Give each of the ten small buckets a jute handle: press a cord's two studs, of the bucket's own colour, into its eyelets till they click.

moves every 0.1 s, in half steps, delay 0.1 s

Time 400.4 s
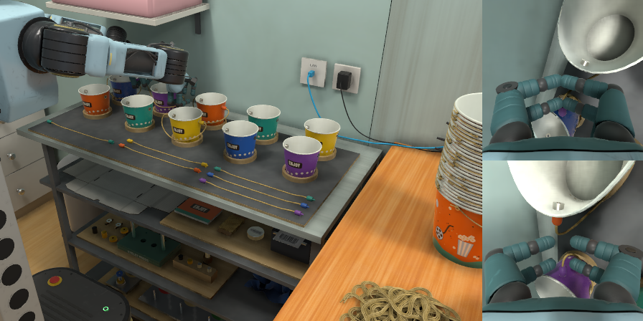C529 R455656636531585543459553426017t519483609i519517609m481517609r481483609e455593539 L416648659533582547494552415000t519503610i519493611m481493610r481507610e325584618

R485502506508500519500 L487482498469416446500
R483502507508502519500 L485484497467410443500
R485502506508502519500 L482488496465408442500
R487502505507502517500t500505500i500495500m500495500r500505500 L480490497464406440500
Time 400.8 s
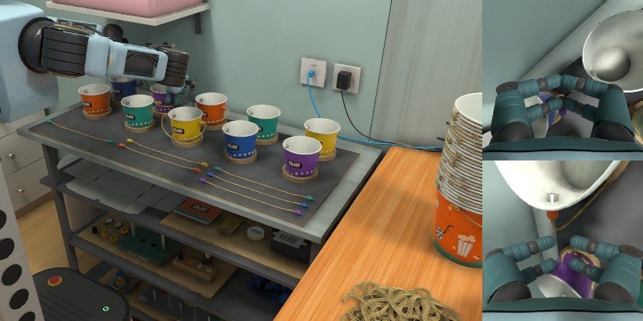C529 R452657637522586546453551428017t519483609i519517609m481517609r481483609e455594538 L414645659534580549552528419000t519503610i519493611m481493610r481507610e321588618

R490502503 L480494497463408443500
R494502501504500507500t500505500i500495500m500495500r500505500 L480496497463410443500
Rt500505500i500495500m500495500r500505500 L483500493462410445500
Rt500505500i500495500m500500499r500499500 L485504492462408445500
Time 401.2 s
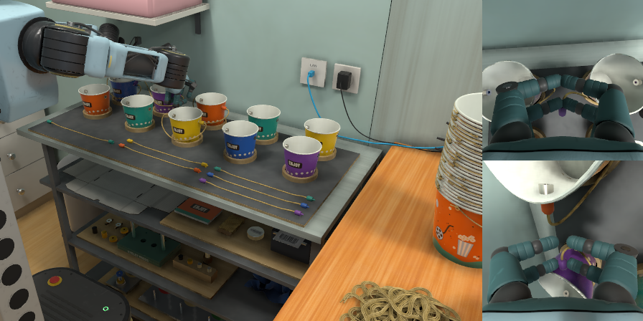C529 R451657638518586548450550429006t519490609i519511609m481513610r481487609e456595537 L411644659534579550588491453000t519503610i519493611m481493610r481507610e317593617

Rt500505500i500495500m500501500r500499500 L487508489460406446500
Rt500505500i500495500 L486512487461404448500
Rt500500499i500500499m500498499r500502499 L489516483462406450500
Rt500501498i500498497m500496497r500505497 L491518482466410452500
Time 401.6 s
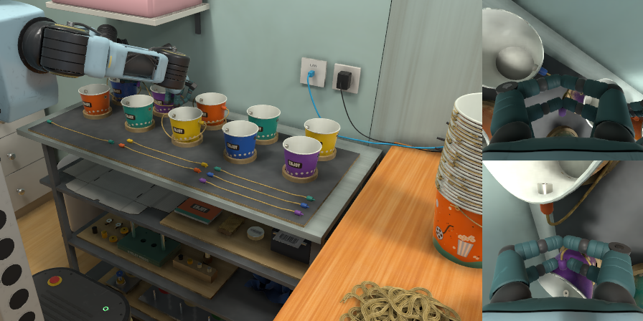C529 R451657638517586548450550429000t519494610i519507610m481513609r481486610e456595537 L409646657532581550593463499000t519503610i519493611m481493610r481507610e316597615

Rt500500498i500499498m500497498r500504498 L492518481470416460500
Rt500501499i500498498m500496498r500504498 L493518483472424465500
Ri500499500m500497499r500502499 L495520487479436473500
L496520493484446479500
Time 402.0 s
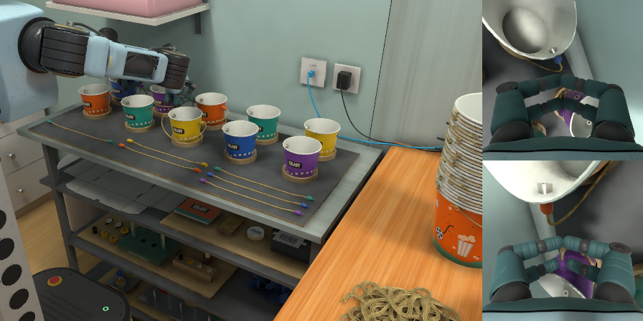C529 R451657638517586548450550429000t519494608i519507608m481512609r481488609e456595537 L408649655527583550569448549000t519503610i519493611m481493610r481507610e318604612

L500524500488456486500
Ri500499499 L505526509491464491500e532500492
L507526514493474495500e535490497
L510520519496482497500e532484501
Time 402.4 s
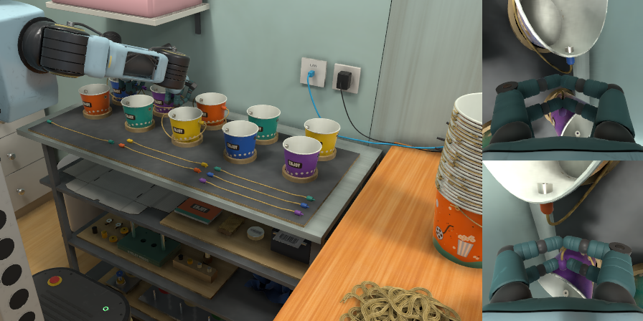C529 R451657638517586548450550429000t519494608i519507608m481512609r481487609e456595537 L408654656521584550553447566000t519503610i519493611m481493610r481507610e322605610

L514512522
L516506526
L518502525
L516500521
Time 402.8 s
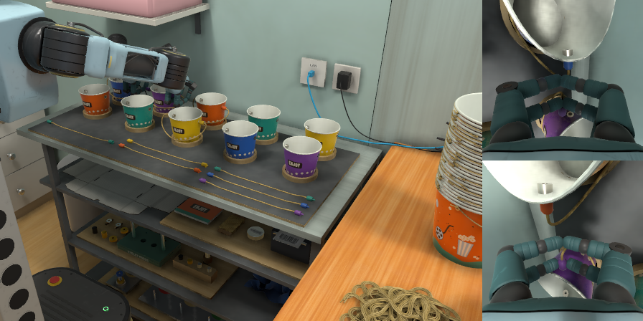C529 R451657638517586548450550429000t519494608i519507608m481512609r481487609e456595537 L411655660520584550550447569000t519503610i519493611m481493610r481507610e327603610

hold
hold
hold
hold
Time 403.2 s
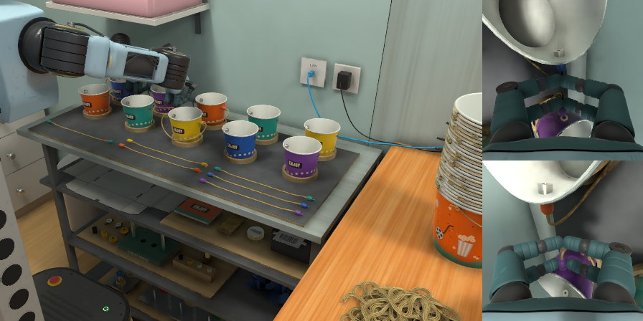C529 R451657638517586548450550429000t519494608i519507608m481512609r481487609e456595537 L412655661520584550550447569000t519503610i519493611m481493610r481507610e329602610

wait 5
L496500500
hold
hold
hold
hold
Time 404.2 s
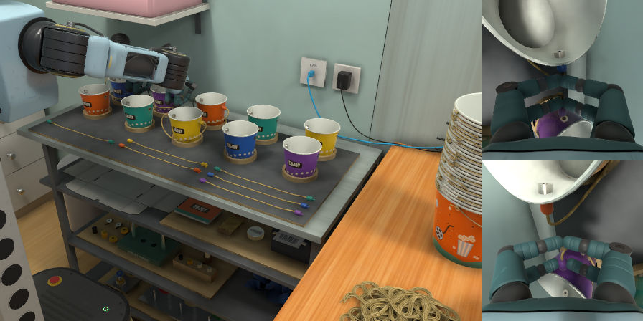C529 R451657638517586548450550429000t519494608i519507608m481512609r481487609e456595537 L412656662520584550550447569000t519503610i519493611m481493610r481507610e328603610

hold
hold
hold
hold
hold
L499498498
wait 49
L501498502
L502496504501502502500
L504496503
hold
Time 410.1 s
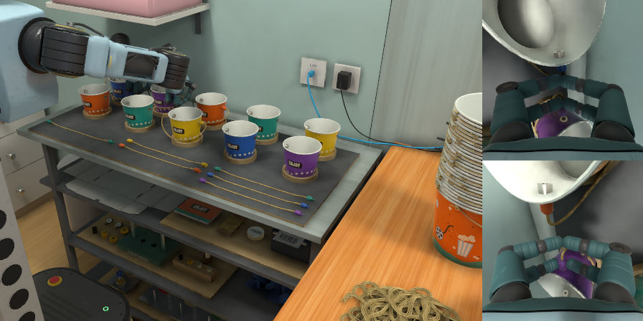C529 R451657638517586548450550429000t519494608i519507608m481512609r481487609e456595537 L412655662520584550551447568000t519503610i519493611m481493610r481507610e329602610

L503498496
L503498496
L504498495
L504498495
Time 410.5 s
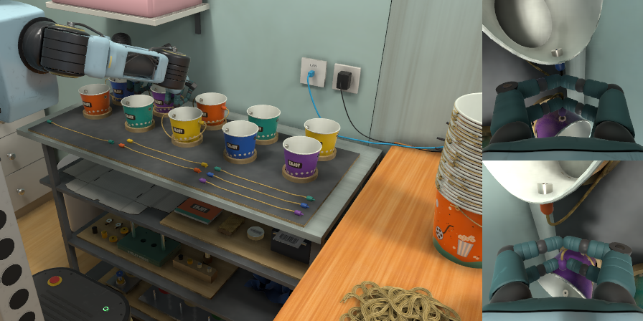C529 R451657638517586548450550429000t519494608i519507608m481512609r481487609e456595537 L413655662520584550551448568000t519503610i519493611m481493610r481507610e330602610

L505498493
L503498494
L503498494
hold
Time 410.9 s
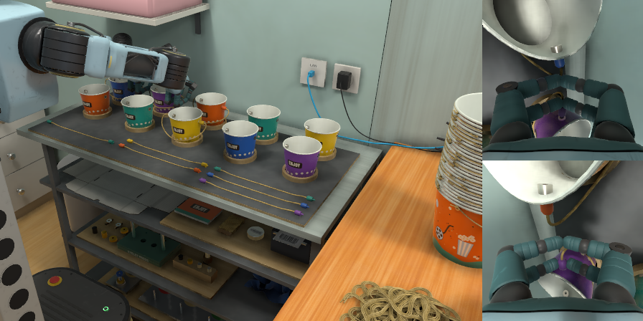C529 R451657638517586548450550429000t519494608i519507608m481512609r481487609e456595537 L414655662520584550551448568000t519503610i519493611m481493610r481507610e330602609

hold
hold
hold
hold
hold
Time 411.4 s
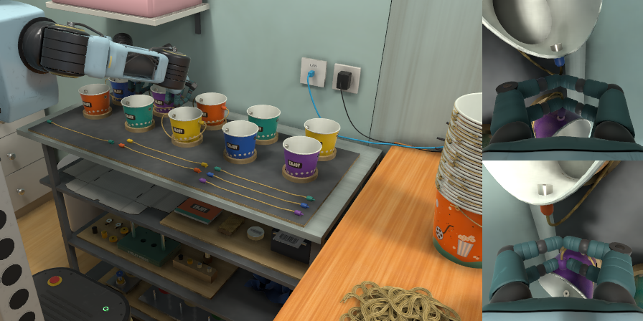C529 R451657638517586548450550429000t519494608i519507608m481512609r481487609e456595537 L414655661520584550551448568000t519503610i519493611m481493610r481507610e331602609

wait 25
L500498496500498500500e505492502
L499498494e505488504
L498498492501496502500e506486503
L498498492e505490502
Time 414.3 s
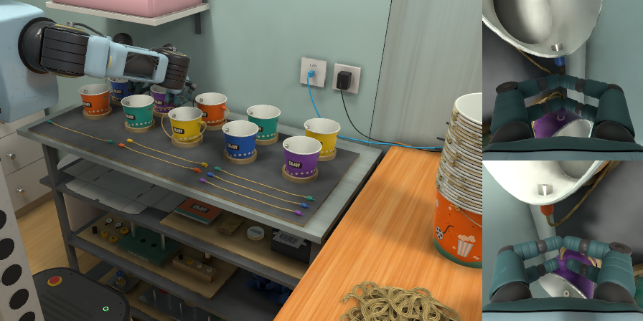C529 R451657638517586548450550429000t519494608i519507608m481512609r481487609e456595537 L414655661519584550551448568000t519503610i519493611m481493610r481507610e331601610

L498498492500496500500
hold
L500498496500498500500
hold
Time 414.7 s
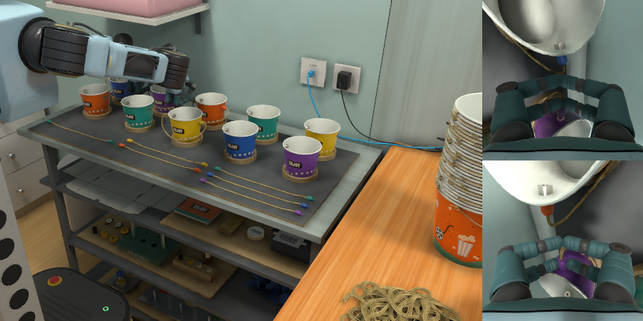C529 R451657638517586548450550429000t519494608i519507608m481512609r481487609e456595537 L414655660518584551550448569000t519503610i519493611m481493610r481507610e331600610

hold
hold
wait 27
L500500496500498500500t500495496i500510493m500507495r500493495
L498500496500496500500t500492494i500514490m500511492r500489492
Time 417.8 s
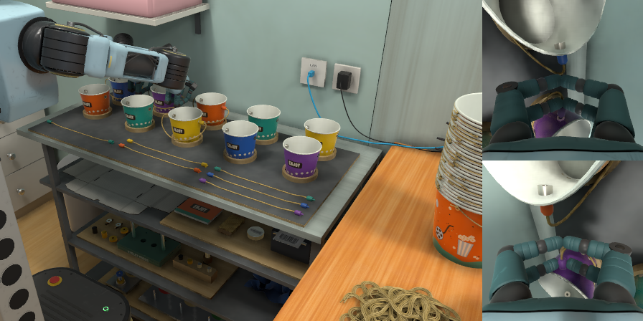C529 R451657638517586548450550429000t519494608i519507608m481512609r481487609e456595537 L414655660518584551550448569000t519503610i519493611m481493610r481507610e331600610

L497500495500494500500t500490491i500517485m500514488r500486488
L497498495500492500500i500517485m500514488r500486488
L498498492
L499498494500494500500
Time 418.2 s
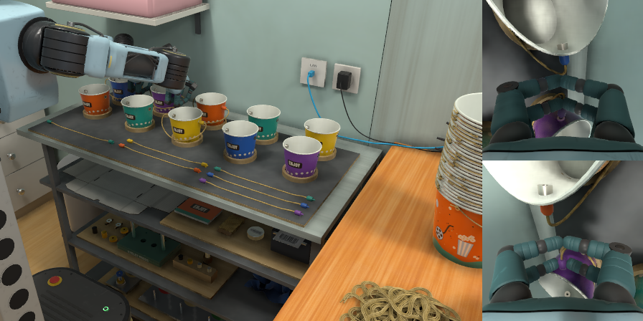C529 R451657638517586548450550429000t519494608i519507608m481512609r481487609e456595537 L413655660516584551548448571000t519503609i519493611m481494609r481506609e331600610

hold
hold
hold
L500498496
hold
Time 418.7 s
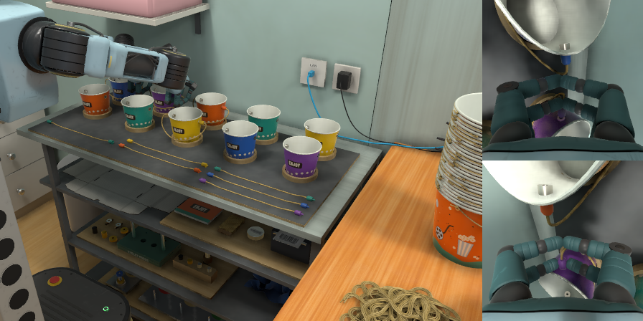C529 R451657638517586548450550429000t519494608i519507608m481512609r481487609e456595537 L413655660515584552546448572000t519503609i519493611m481494609r481506609e332600610

hold
hold
hold
hold
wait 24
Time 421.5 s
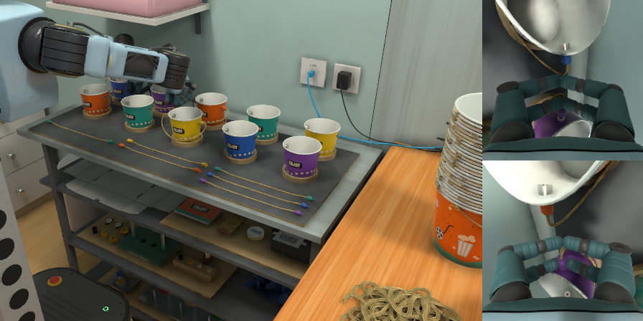C529 R451657638517586548450550429000t519494608i519507608m481512609r481487609e456595537 L413655660515584552546448572000t519503609i519493611m481494609r481506609e332600610

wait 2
L500498496500498500500
L499498494500494500500
L501498493
L501498493500494500500e509492500
hold
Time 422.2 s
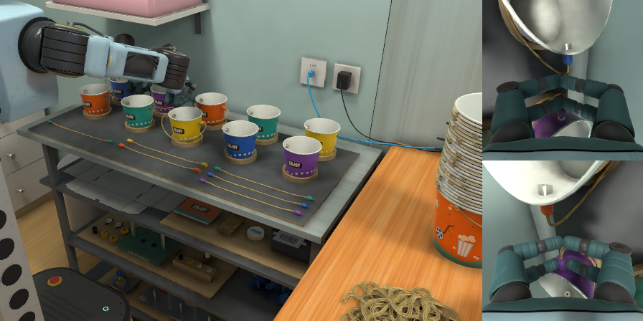C529 R451657638517586548450550429000t519494608i519507608m481512609r481487609e456595537 L413655660514584552545448573000t519503609i519493611m481494609r481506609e332600610

L500498496502496499500
hold
R496498500 Le505492502
L502498495500500500500
